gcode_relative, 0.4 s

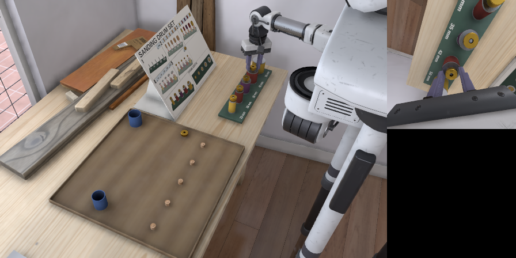R 545 -514 92, 0 0 -100, 75 66 0, 35. Base. Camera 195 713 952, 32 -63 -70, -89 -46 1

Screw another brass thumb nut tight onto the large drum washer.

G91 G1 X0.0 Y-0.2 Z-0.2 A0.0 B0.0 C8.2 S16.7
